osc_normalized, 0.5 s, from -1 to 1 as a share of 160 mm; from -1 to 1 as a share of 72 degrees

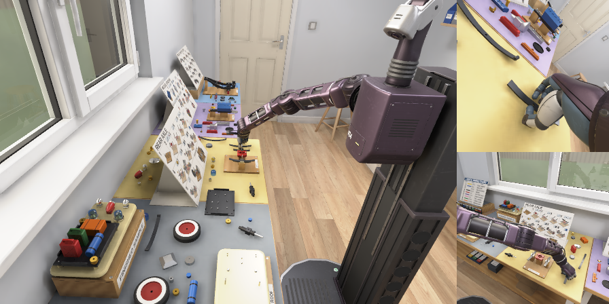R 449 -572 -3, 0 0 -100, -1 -100 0, 7, tips 15 25 91, 15 54 91, 5 36 62, -8 34 56, -18 33 50. Base. Camera 501 751 734, 1 -86 -50, -100 -3 3

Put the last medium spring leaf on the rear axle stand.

[-0.002, -0.001, -0.006, 0.000, 0.000, 0.000, 1.00, -0.002, 0.021, 0.000, 0.006, -0.050, 0.001, 0.000, 0.000, 0.000, 0.000, 0.000, 0.000, 0.000, 0.000, 0.000, 0.000, 0.000, 0.000]
